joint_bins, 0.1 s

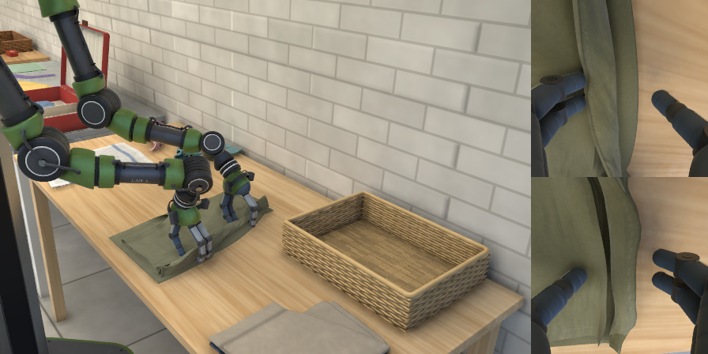R joints -22 15 67 23 -100 52, 490 -33 29, 17 -10 -98, 85 -49 19, 60, tips 0 -39 146, 12 38 146, -12 38 146. L joints 0 8 72 40 -41 125, 596 162 30, 16 -10 -98, 83 -53 19, 60, tips 0 39 145, 12 -38 147, -12 -38 147. Torso joints 760. Base. Camera 783 -1193 777, -8 91 -41, 100 10 2

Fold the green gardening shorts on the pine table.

128 129 128 128 128 128 118 128 129 127 128 128 128 128 128 128 128 128 128 128 128 128 121 128 128 128 128 128 128 128 128 128 128 128 128 128
